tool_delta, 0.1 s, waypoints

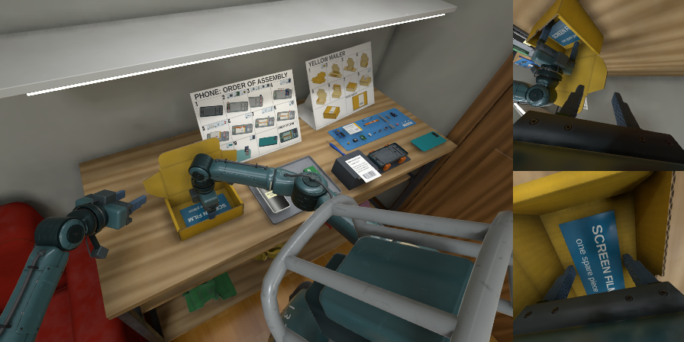R -120 777 501, -1 100 -1, 49 0 -87, 87. L -291 596 411, 23 55 80, -97 4 25, 52. Base. Camera 792, 5 75 66, 100 -6 0

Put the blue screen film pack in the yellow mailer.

R499501503500500500499 L501500500499500500500 B500500500
